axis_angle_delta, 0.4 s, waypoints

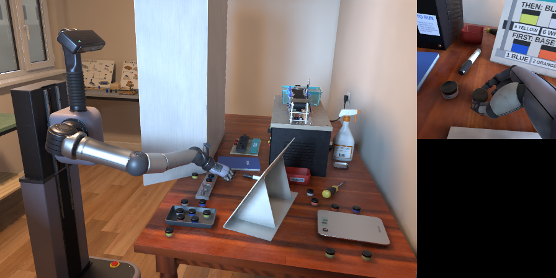R 630 197 19, 23 61 -75, 94 -35 0, 14, tips 13 20 105, 13 57 105, 6 36 62, -9 34 55. Base. Camera 814 -1237 676, -18 93 -32, 98 19 1

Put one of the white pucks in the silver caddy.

position: -0.6 -0.9 2.3; rotation: -0.11 -0.14 0.98 0.5; gripper: 0.0; thumb: 0.1 1.5 -0.4; index: 0.1 -1.5 -0.4; middle: 0.0 0.0 -0.4; ring: 0.0 0.0 -0.3
base: 0.0 0.0 0.0
